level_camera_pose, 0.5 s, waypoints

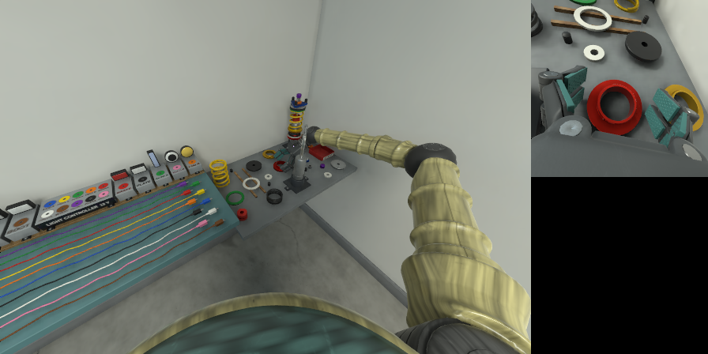R 77 597 772, -74 65 -20, -27 0 96, 102. Base. Camera 1345, 0 67 74, 100 0 0
R519649443426565480473500596102 B500500500

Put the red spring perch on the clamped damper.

R519649443427565480473500596075
